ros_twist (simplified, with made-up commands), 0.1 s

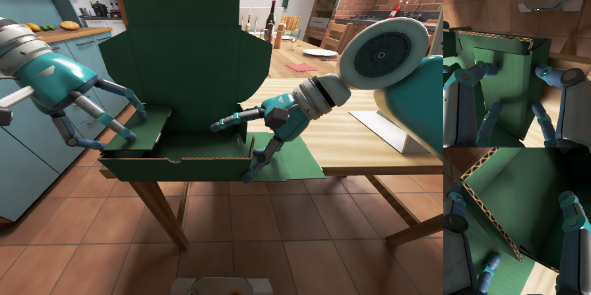R 391 -45 806, 12 65 -75, 99 -3 14, 126, tips 0 -80 120, 72 0 124, 0 92 111, -41 0 119. L 376 179 851, 6 -48 -87, -72 59 -37, 66, tips 0 39 123, 41 0 123, 0 -40 123, -40 0 123. Base. Head 0 43. Camera 159 0 1012, 73 0 -68, 0 -100 0

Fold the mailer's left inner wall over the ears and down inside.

right_twist: {linear: {x: 0.000, y: 0.000, z: 0.000}, angular: {x: 0.00, y: 0.00, z: 0.00}}
right_gripper: {position: 0.126}
right_thumb: {thumb_x: 0.000, thumb_y: 0.000, thumb_z: 0.000}
right_index: {index_x: 0.000, index_y: 0.000, index_z: 0.000}
right_middle: {middle_x: 0.000, middle_y: 0.000, middle_z: 0.000}
right_ring: {ring_x: 0.000, ring_y: 0.000, ring_z: 0.000}
left_twist: {linear: {x: 0.005, y: 0.004, z: -0.017}, angular: {x: 0.20, y: -0.08, z: 0.00}}
left_gripper: {position: 0.059}
left_thumb: {thumb_x: 0.000, thumb_y: -0.025, thumb_z: 0.000}
left_index: {index_x: -0.021, index_y: 0.000, index_z: 0.001}
left_middle: {middle_x: 0.000, middle_y: 0.023, middle_z: 0.000}
left_ring: {ring_x: 0.025, ring_y: 0.000, ring_z: 0.000}
cmd_vel: {linear: {x: 0.000, y: 0.000}, angular: {z: 0.00}}
head: {pan: 0.00, tilt: 0.00}
